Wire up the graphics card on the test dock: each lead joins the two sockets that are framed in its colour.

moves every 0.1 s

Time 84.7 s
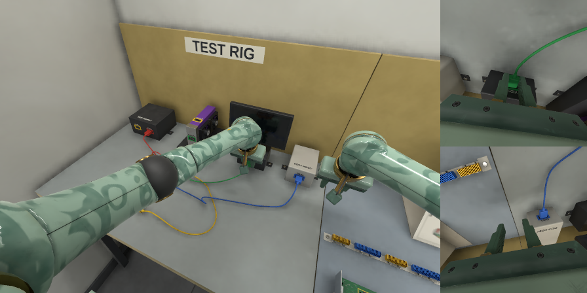C541 R582624346515593533410499544036e602566261 L530642387517593532410502543020e469582320 E525541

hold
hold
hold
hold
L500499499500500500516
hold
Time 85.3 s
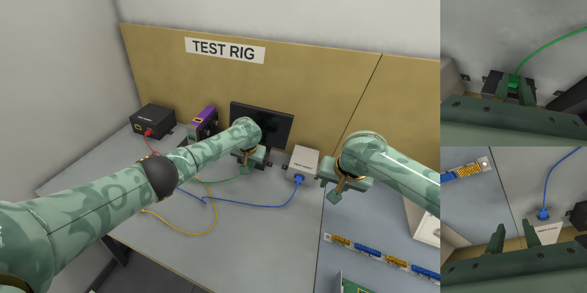C541 R582624346515593533410499544036e602566261 L530642387517593532410502543020e469582320 E525541

hold
L499500500
L498499499
L493491493
L486483487
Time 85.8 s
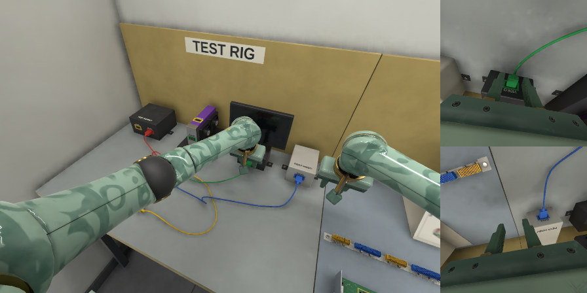C541 R582624346515593533410499544036e602566261 L529641386517593532410502543036e466583320 E525541

L477480485500503500500
L469482485500508500500
L461485485499515501500
L457488486499523501500
L453489486499530500500
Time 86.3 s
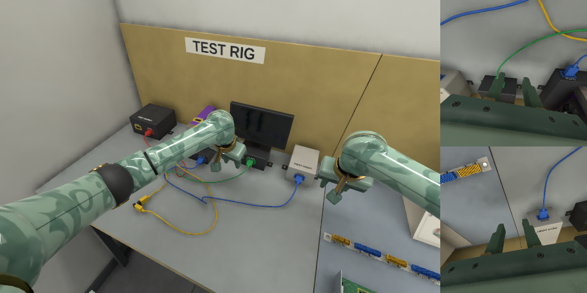C541 R582624346515593533410499544036e602566261 L512632378523593528421501561036e441588319 E525541

L450491486499535500500
L451493488499536500500
L454495489500536500500
L456496490500537500500
L457497490499537500503
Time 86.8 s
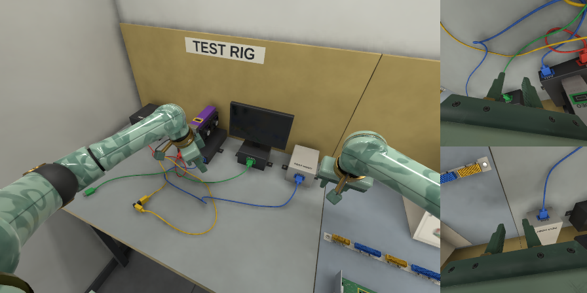C541 R582624346515593533410499544036e602566261 L486629372535593508476500597036e416583316 E525541

L457498490499537500500
L458498491500537500500
L459498492500536500500
L459499492500536501500
L460500493500536501500
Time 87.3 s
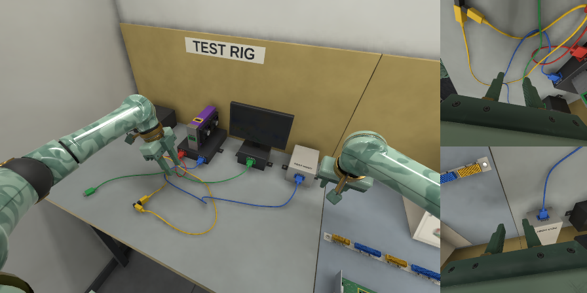C541 R582624346515593533410499544036e602566261 L463628368531594484544501590039e408578314 E525541

L459500493500536500500
L458500493500536500500
L457500493500536500500
L457500493500536501500
L456501494501537501500
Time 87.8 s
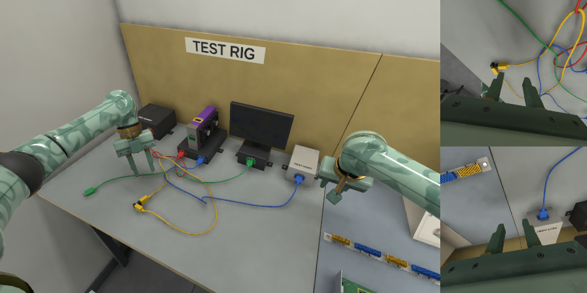C541 R582624346515593533410499544036e602566261 L440629365514594468591501541039e405574315 E525541

L455502494501536500500
L452502494500536500500
L450503495500536500500
L448505495500536500500
L446507495500534500500
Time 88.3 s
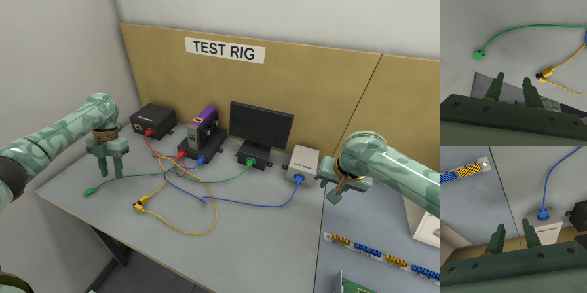C541 R582624346515593533410499544036e602566261 L413631362491594467596500474039e399574310 E525541

L447509495500531500500e486506483
L454511496501524501500e489507485
L464514497501516501500
L476515498500509500500
L488515498500503500500
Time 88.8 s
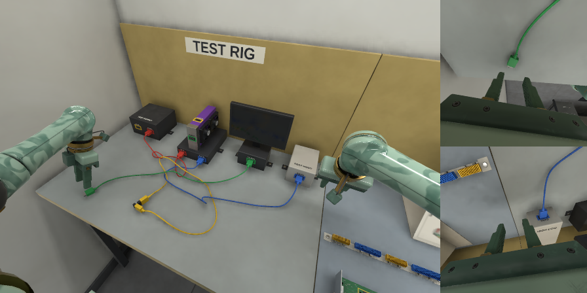C541 R582623346515593533410499544036e603566262 L390637360479594472579500439039e395577304 E525541

L495509499
hold
hold
hold
L503509504500500500497
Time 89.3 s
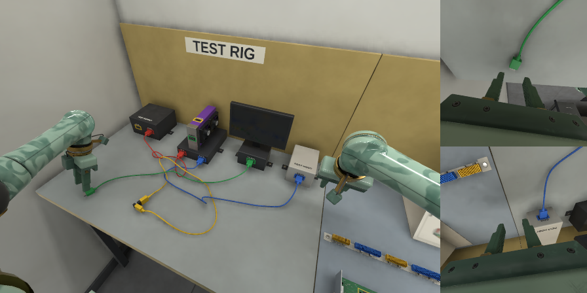C541 R582623346515593533410499544036e602566261 L389640361479594473579500439039e395577304 E525541

L505518507
L504520505
L502517502501500500500
L501512501
L501508501
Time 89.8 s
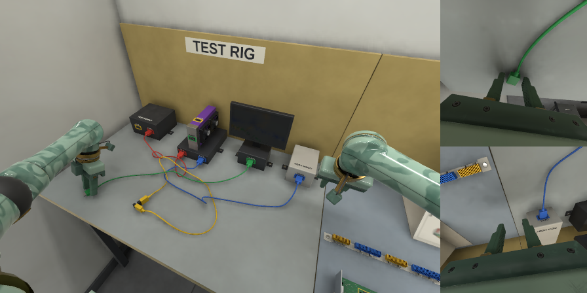C541 R582623346515593533410499544036e603566262 L391649363479594473579500439036e401582306 E525541

L501505501
hold
hold
hold
L500501500500500500464
hold
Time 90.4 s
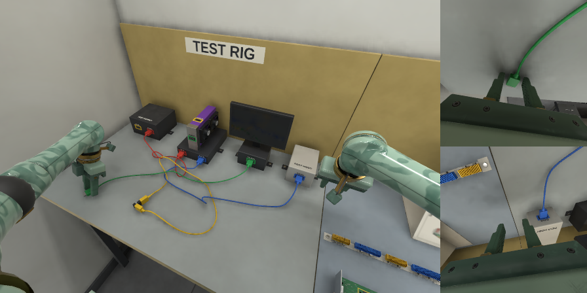C541 R582623346515593533410499544036e602566262 L391650363479594473579500439025e402582307 E525541

hold
hold
hold
hold
L501489499
L502478499500499500500
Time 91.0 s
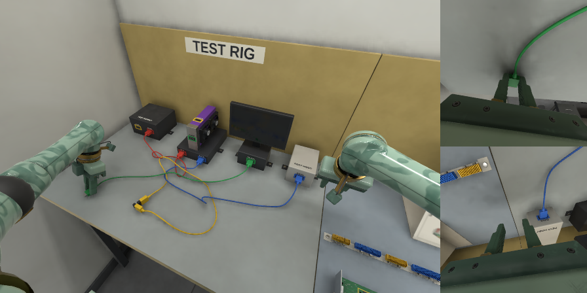C541 R582623346515593533410499544036e602566261 L391649363479594473579500439020e401582306 E525541

L504472499500493500500
L508472500500485500500
L513470500500477500500
L518470500499471499500
L523471501499466499500
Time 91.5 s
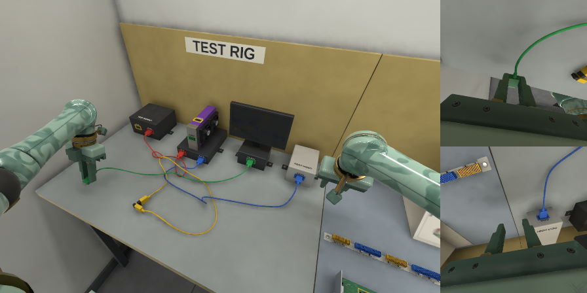C541 R582623346515593533410499544036e602566261 L396634363486594469592501462020e398575308 E525541

L526475502499465500500
L528480503499464500500
L529484503500464499500
L530488503500464499500
L530491504500464499500
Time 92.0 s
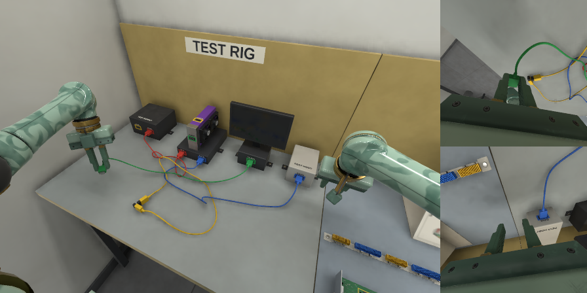C541 R582623346515593533410499544036e602566261 L412622364512594468594500534020e397569310 E525541

L529493505500464499500
L529495505500464499500
L528497506500464499500
L527498506500464500500
L528498506500465499500
